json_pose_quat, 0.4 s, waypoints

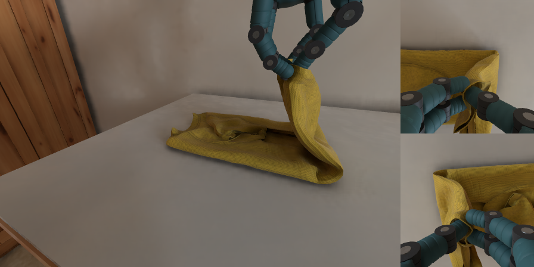R 417 22 940, 17 -14 -98, 2 99 -14, 0, tips 0 -7 144, 12 7 146, -12 6 146. L 543 25 940, -5 -13 -99, -1 -99 14, 0, tips 0 6 144, 12 -6 145, -12 -6 145. Base. Head 24 26. Camera 181 38 948, 82 37 -44, 41 -91 0
{"right": {"position": [0.417, 0.022, 0.940], "rotation": [0.083, 0.002, 0.994, -0.070], "gripper": 0.000, "thumb": [0.000, -0.007, 0.144], "index": [0.012, 0.007, 0.146], "middle": [-0.012, 0.006, 0.146]}, "left": {"position": [0.543, 0.025, 0.940], "rotation": [0.068, 0.997, -0.006, -0.025], "gripper": 0.000, "thumb": [0.000, 0.006, 0.144], "index": [0.012, -0.006, 0.145], "middle": [-0.012, -0.006, 0.145]}, "base": [0.000, 0.000, 0.000], "head": [0.419, 0.451]}

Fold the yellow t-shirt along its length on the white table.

{"right": {"thumb": [0.000, -0.003, 0.142], "index": [0.012, 0.004, 0.145], "middle": [-0.012, 0.003, 0.144]}, "left": {"thumb": [0.000, -0.004, 0.139], "index": [0.012, 0.003, 0.141], "middle": [-0.012, 0.003, 0.141]}, "base": [0.001, 0.043, 0.000]}
